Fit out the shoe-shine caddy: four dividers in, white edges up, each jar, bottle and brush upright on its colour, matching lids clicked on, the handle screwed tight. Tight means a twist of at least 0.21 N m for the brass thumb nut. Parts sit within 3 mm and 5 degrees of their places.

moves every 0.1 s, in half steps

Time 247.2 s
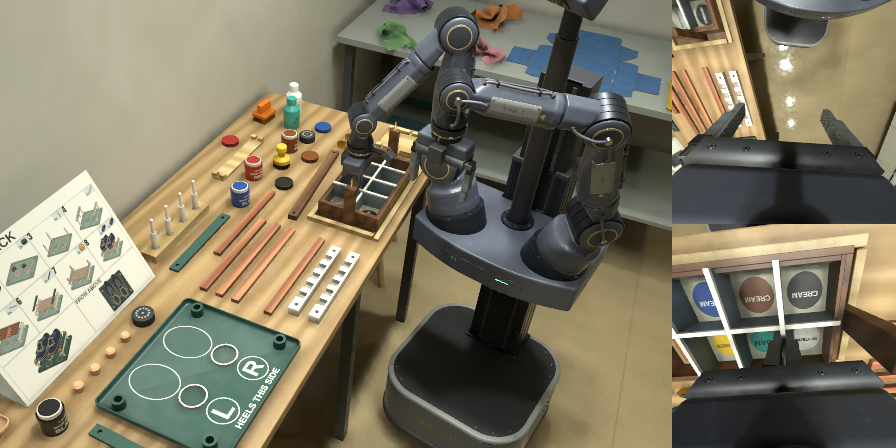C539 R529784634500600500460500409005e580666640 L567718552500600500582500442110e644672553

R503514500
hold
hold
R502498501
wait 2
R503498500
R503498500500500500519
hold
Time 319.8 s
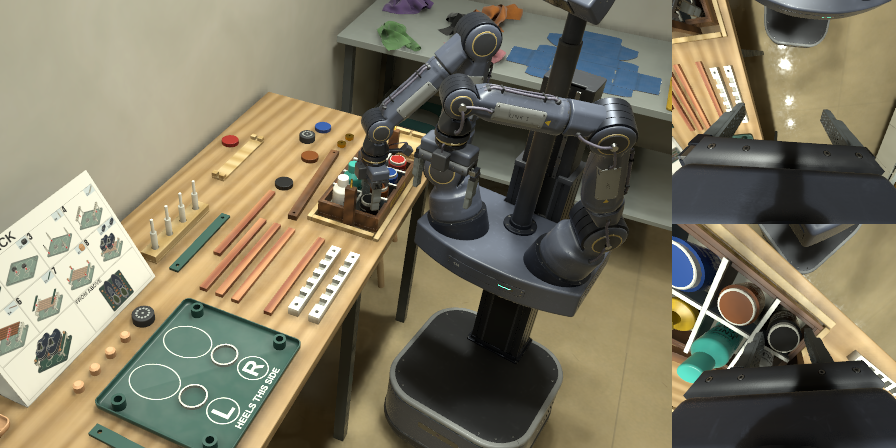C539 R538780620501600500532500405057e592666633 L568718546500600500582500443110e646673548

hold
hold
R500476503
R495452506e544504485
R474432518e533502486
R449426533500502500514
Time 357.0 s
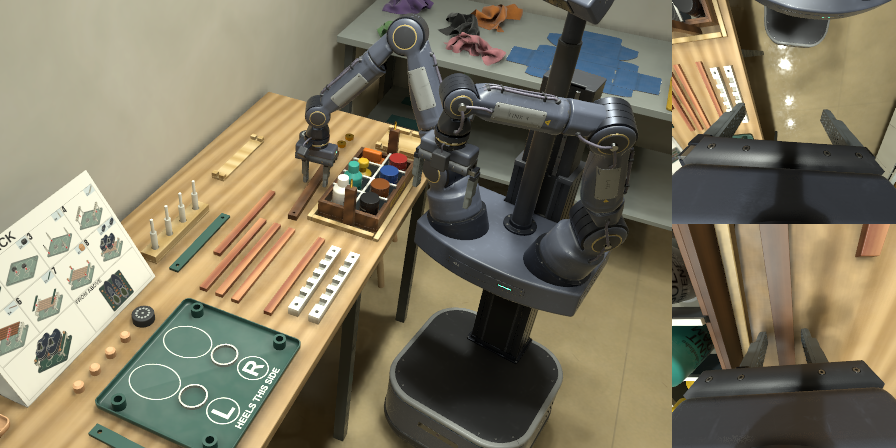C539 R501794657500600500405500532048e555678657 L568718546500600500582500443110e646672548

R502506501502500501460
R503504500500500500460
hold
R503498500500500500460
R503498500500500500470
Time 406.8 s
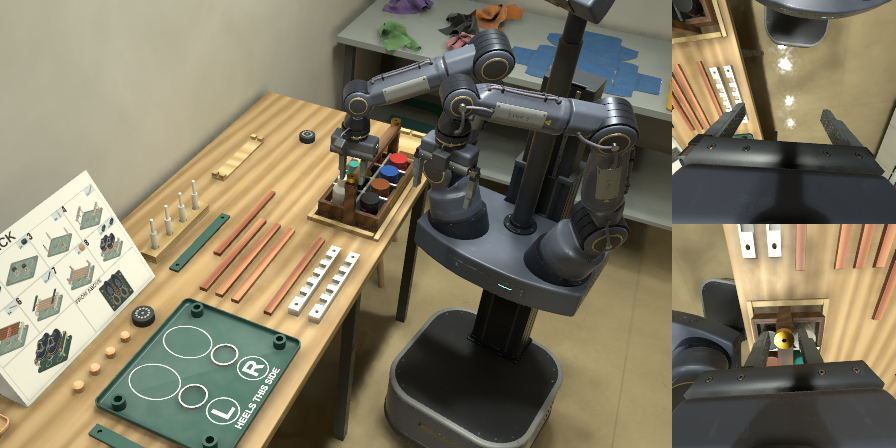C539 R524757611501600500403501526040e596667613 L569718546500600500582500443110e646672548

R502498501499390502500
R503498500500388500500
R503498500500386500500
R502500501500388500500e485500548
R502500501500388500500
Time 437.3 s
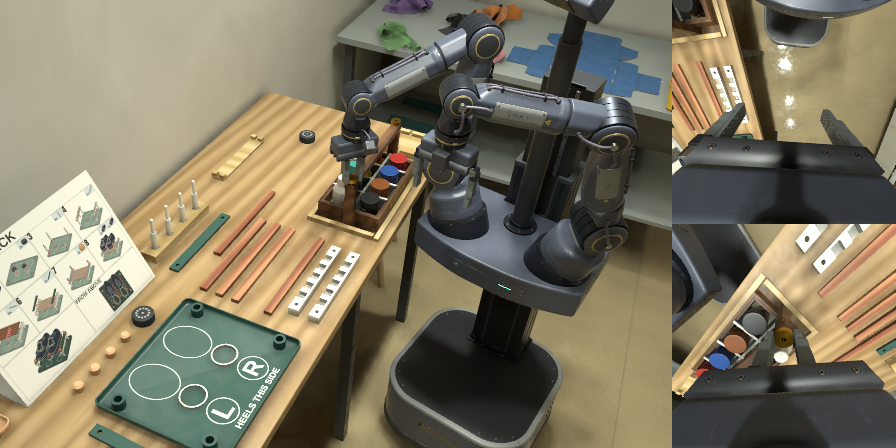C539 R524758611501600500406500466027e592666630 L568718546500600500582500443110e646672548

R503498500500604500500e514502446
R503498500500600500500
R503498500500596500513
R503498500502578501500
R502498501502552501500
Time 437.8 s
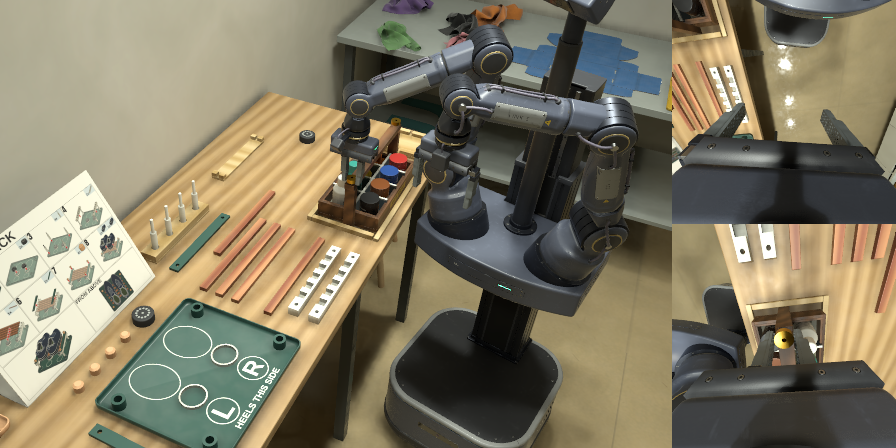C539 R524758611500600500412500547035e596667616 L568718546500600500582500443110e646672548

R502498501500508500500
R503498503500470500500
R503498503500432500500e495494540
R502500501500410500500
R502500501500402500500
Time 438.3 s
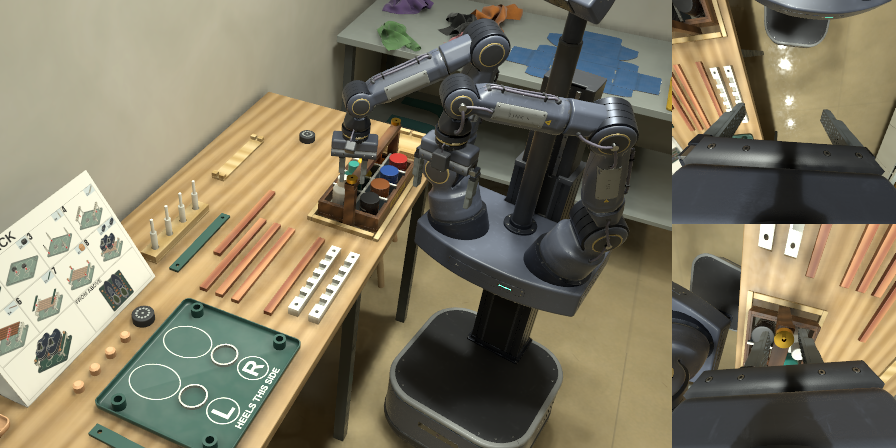C539 R524758611500600500400500498040e595666622 L569718546500600500582500443110e646672548

R502498501500400500500
R502498501500400500500
R502498501500398500500e488500539
R503498500500398500500
R503498500500398500500
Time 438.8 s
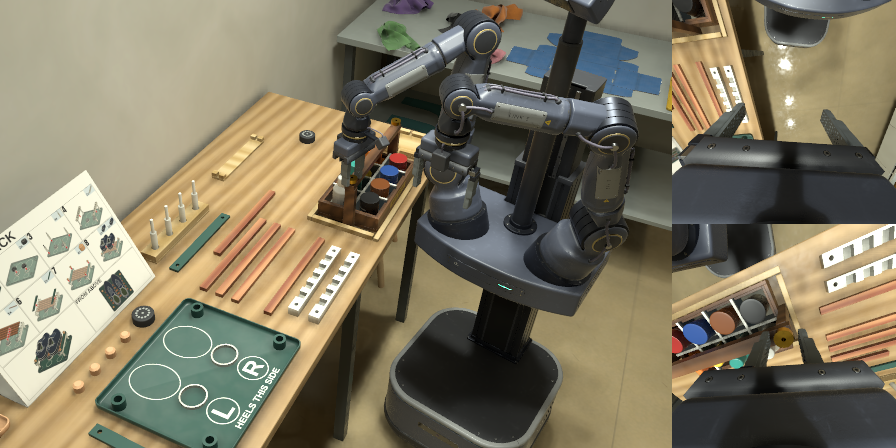C539 R524758611500600500444500417040e591666635 L568718546500600500582500443110e646672548

R502500501500398500500
R502498501500402500460
R504498501500422500500
R504498501500446500500e495500506
R502500501501472498500
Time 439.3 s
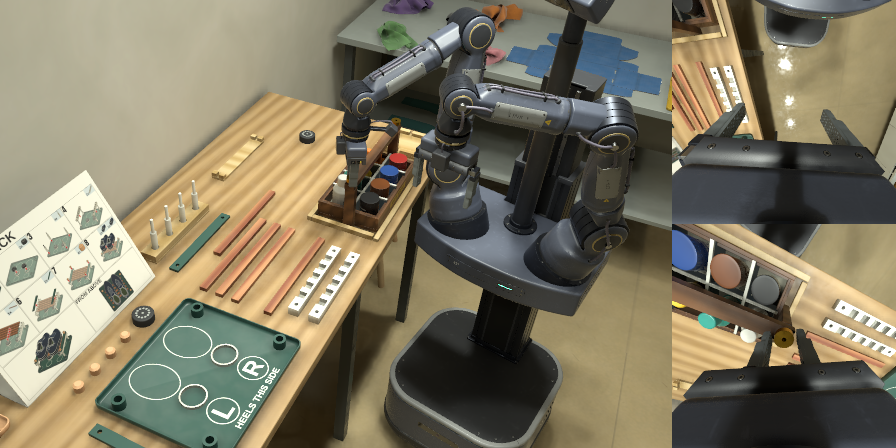C539 R524758611501600500512500401028e589667642 L568718546500600500582500443110e646672548

hold
hold
hold
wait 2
R502500501499520502500
R502500501499544502500
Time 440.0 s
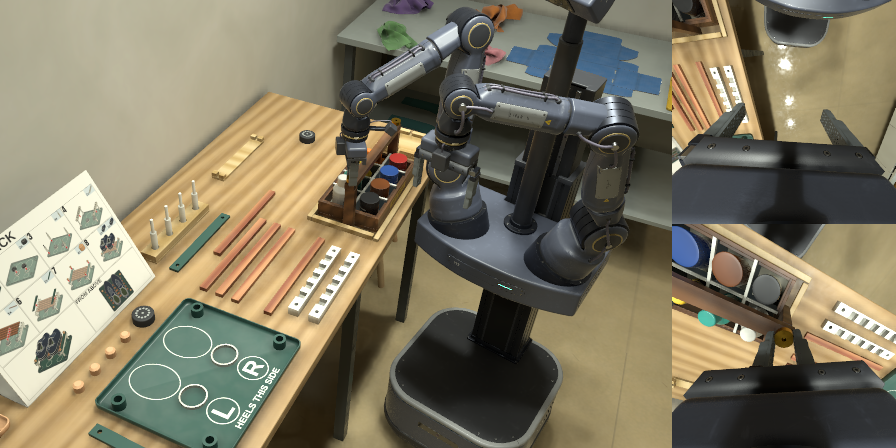C539 R524758611501600500508500400025e588666641 L569718546500600500582500443110e646672548

R503500500499570502500
R503500500500592500500
R503500500500600500500e514498468
R502498501500478500500
hold
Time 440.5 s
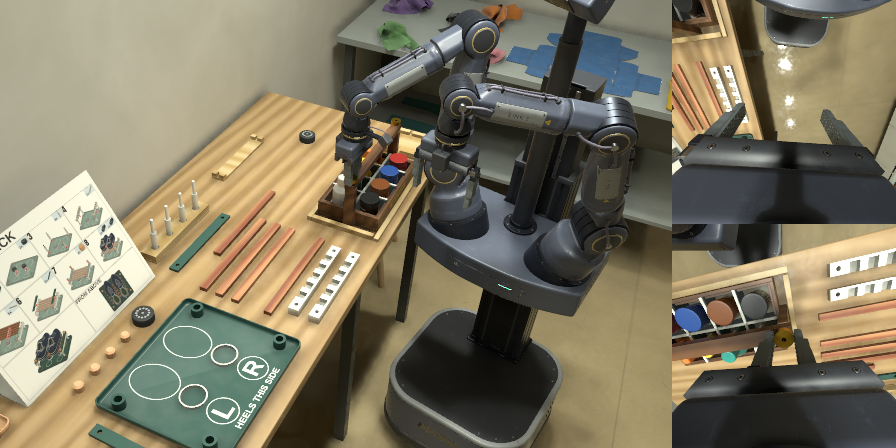C539 R524758611501600500464500407027e590666638 L569718546500600500582500443110e646672548

hold
hold
hold
R503498500500510500500
R503498500500520500500
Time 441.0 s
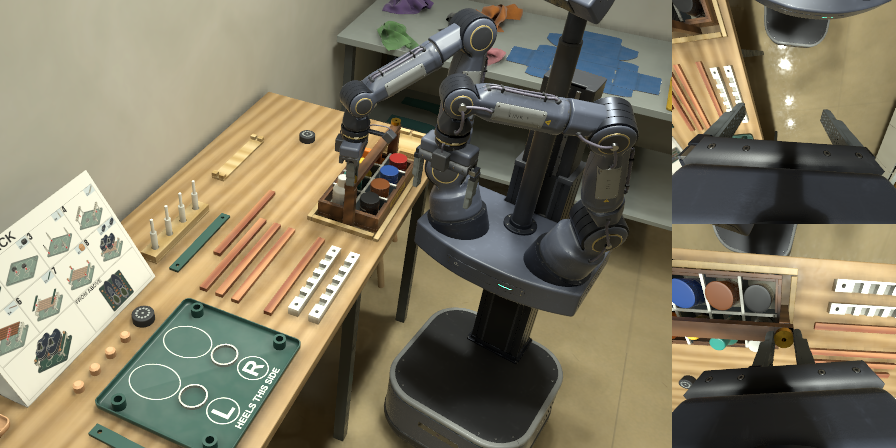C539 R524758611501600500472500404026e589666639 L568718546500600500582500443110e646672548

hold
hold
R502498501499504502500
hold
hold
R502498501500502500518
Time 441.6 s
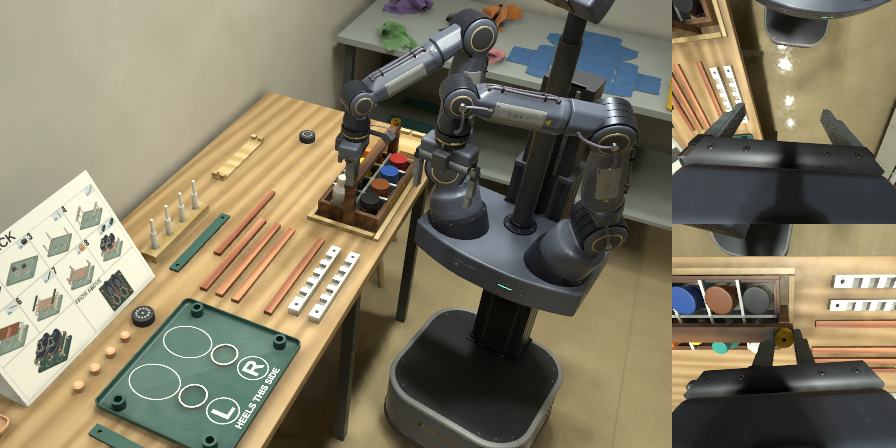C539 R524758611501600500468500405026e590666639 L568718546500600500582500443110e646672548

hold
hold
hold
R503494500
R503476500
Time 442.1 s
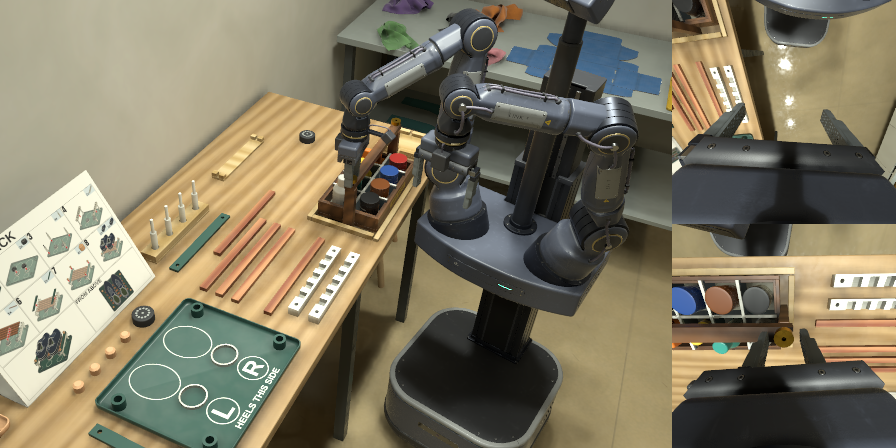C539 R524757611501600500467500406044e590666639 L568718546500600500582500443110e646672548

R500454494
R489432470
R478422442
R466434419
R461452409
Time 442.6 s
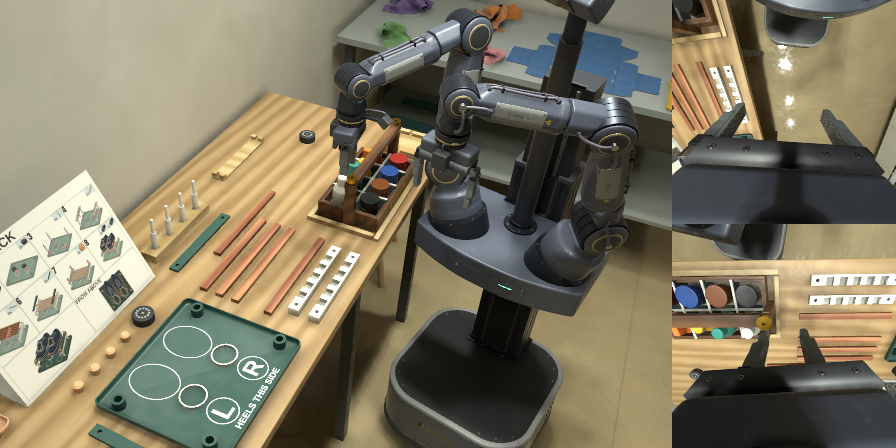C539 R519741600501600500467500406044e584667640 L569718546500600500582500443110e646672548

R467470422
R478480445499500502500
R491488471
R498496490
hold
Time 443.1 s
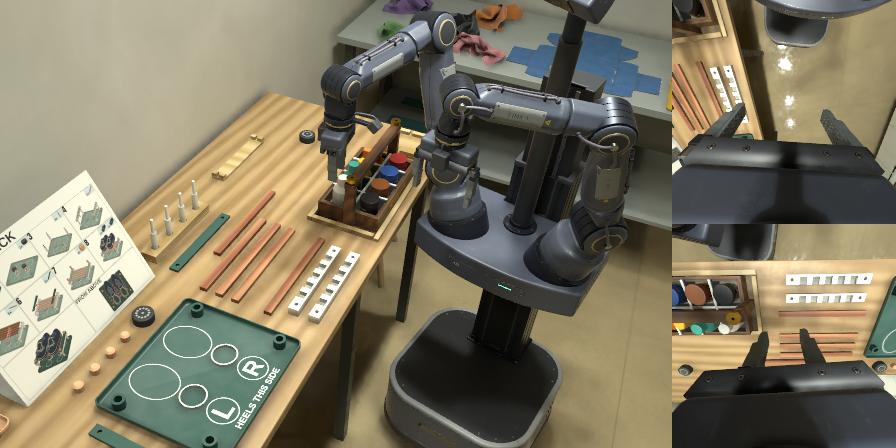C539 R514736587501600500467500406044e567670644 L568718546500600500582500443110e646672548

hold
hold
hold
hold
hold
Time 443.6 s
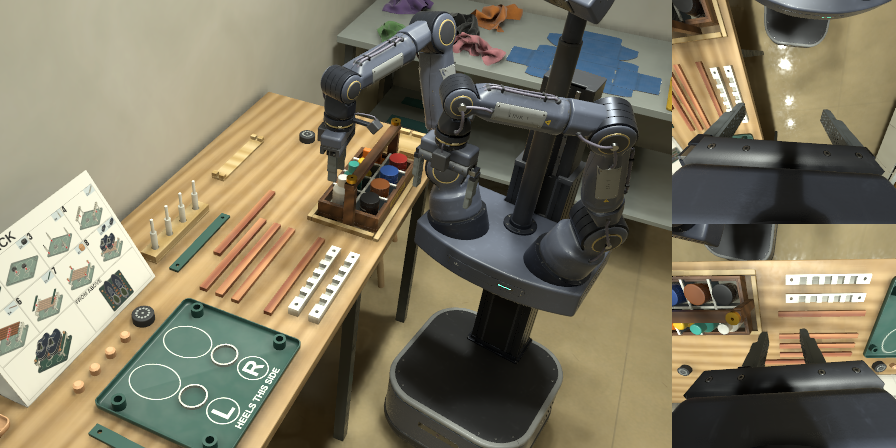C539 R513736587500600500467500406044e567670644 L568718546500600500582500443110e646672548

hold
hold
hold
hold
hold
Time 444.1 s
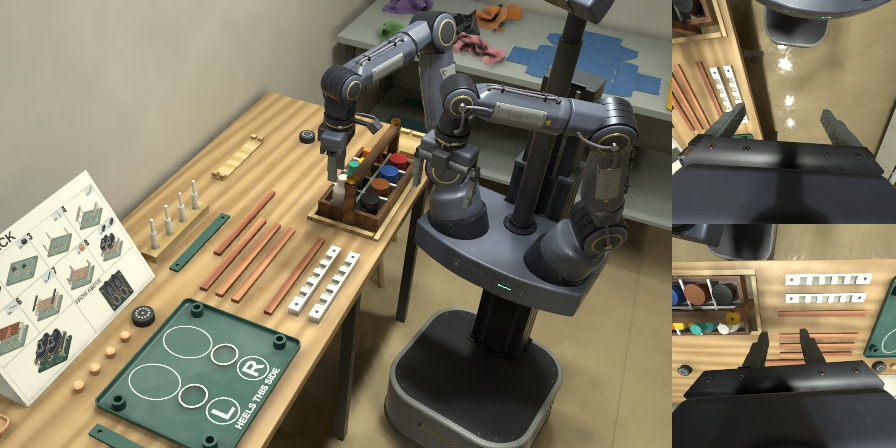C539 R513736587500600500467500406044e567670644 L568718546500600500582500443110e646672548

done
